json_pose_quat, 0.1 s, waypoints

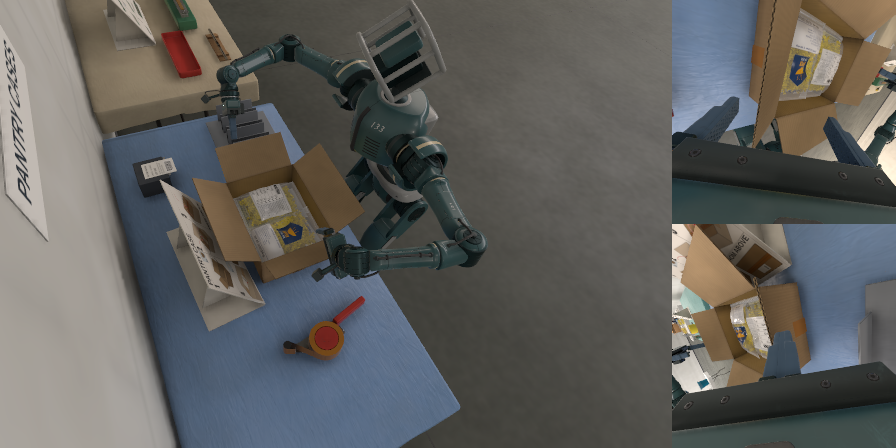R 496 -269 224, 18 66 -72, 1 -74 -67, 0. L 411 320 262, 0 -67 -75, 1 -75 67, 110. Base. Camera 754 830 1240, -34 -48 -81, -89 45 11
{"right": {"position": [0.496, -0.269, 0.224], "rotation": [0.361, -0.928, 0.031, -0.088], "gripper": 0.000}, "left": {"position": [0.411, 0.320, 0.262], "rotation": [0.356, 0.934, 0.006, 0.000], "gripper": 0.110}, "base": [0.000, 0.000, 0.000]}

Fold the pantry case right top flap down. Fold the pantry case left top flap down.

{"right": {"position": [0.495, -0.230, 0.212], "rotation": [0.354, -0.931, 0.028, -0.088]}, "left": {"position": [0.410, 0.293, 0.238], "rotation": [0.352, 0.936, 0.008, 0.001]}, "base": [0.001, -0.001, 0.000]}
